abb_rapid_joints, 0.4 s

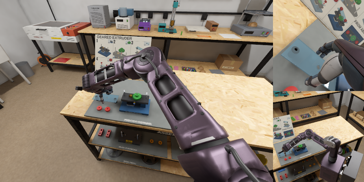R joints 104 9 -126 77 74 -69 108, 612 -50 43, 0 0 -100, 83 -56 0, 62, tips 13 2 105, 20 76 106, 5 75 105, -8 34 55, -18 33 50. Torso joints 603. Base. Head -24 42. Camera 128 -35 491, 68 -30 -67, -40 -92 0
MoveAbsJ [104.2,9.5,-125.7,77.0,73.7,-68.9,108.1], vmax, fine, tool0;
g_MoveTo 61.5;
Set_thumb [12.9,1.5,104.8];
Set_index [20.0,76.2,105.6];
Set_middle [4.8,75.1,105.5];
Set_ring [-8.4,33.7,55.4];
Set_little [-18.2,33.3,49.7];
Set_torso [602.8];
Set_base [0.0,0.0,0.0];
Set_head [-23.7,41.7];

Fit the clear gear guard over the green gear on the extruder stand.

g_MoveTo 49.7;
Set_thumb [13.0,7.0,104.7];
Set_index [20.0,70.4,105.6];
Set_middle [5.3,68.0,105.5];
Set_ring [-8.7,33.7,55.7];
Set_little [-18.1,33.3,50.1];
Set_head [-23.5,41.8];
